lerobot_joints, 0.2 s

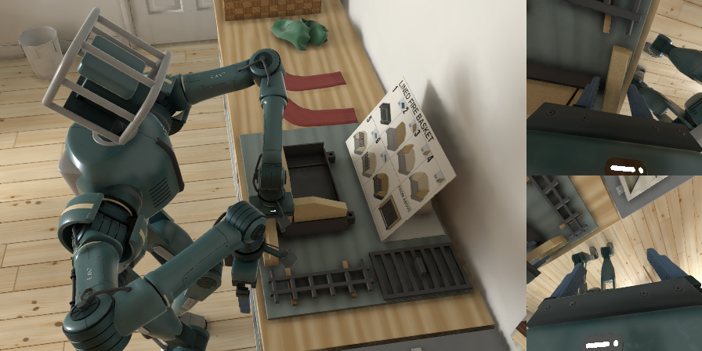R joints 141 58 -122 117 -63 91 -128, 373 -259 284, 0 -1 -100, 0 -100 1, 110. L joints 108 14 -114 105 -77 68 10, 387 9 116, 0 0 -100, -97 -26 0, 50. Torso joints 393. Base. Camera 482 -799 1225, -9 67 -74, 99 13 -1
{"right_j1.pos": 140.9, "right_j2.pos": 57.5, "right_j3.pos": -122.3, "right_j4.pos": 116.8, "right_j5.pos": -62.6, "right_j6.pos": 90.7, "right_j7.pos": -128.1, "right_grip.pos": 100, "left_j1.pos": 107.9, "left_j2.pos": 13.8, "left_j3.pos": -113.6, "left_j4.pos": 104.9, "left_j5.pos": -76.8, "left_j6.pos": 67.8, "left_j7.pos": 9.9, "left_grip.pos": 45, "t1.pos": 392.7, "forward.pos": 0.0, "left.pos": 0.0, "turn_left.pos": 0.0}

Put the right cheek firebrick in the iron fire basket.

{"right_j1.pos": 140.9, "right_j2.pos": 57.5, "right_j3.pos": -122.3, "right_j4.pos": 116.8, "right_j5.pos": -62.6, "right_j6.pos": 90.7, "right_j7.pos": -128.1, "right_grip.pos": 100, "left_j1.pos": 106.0, "left_j2.pos": 13.3, "left_j3.pos": -115.1, "left_j4.pos": 104.6, "left_j5.pos": -79.2, "left_j6.pos": 66.1, "left_j7.pos": 10.7, "left_grip.pos": 45, "t1.pos": 392.7, "forward.pos": 0.0, "left.pos": 0.0, "turn_left.pos": 0.0}
